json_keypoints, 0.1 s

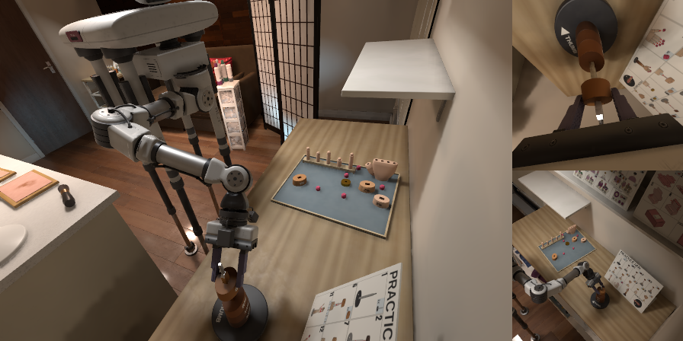R 734 -385 182, 27 -63 -73, 92 39 -1, 49. Base. Camera 1012 -512 680, -57 56 -60, 76 63 -14
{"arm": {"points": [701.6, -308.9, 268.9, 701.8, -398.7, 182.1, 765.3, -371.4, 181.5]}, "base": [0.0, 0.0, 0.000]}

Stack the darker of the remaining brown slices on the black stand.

{"arm": {"points": [701.4, -309.0, 225.9, 706.4, -396.7, 139.0, 760.7, -373.3, 138.6]}, "base": [-0.1, -0.1, 0.000]}
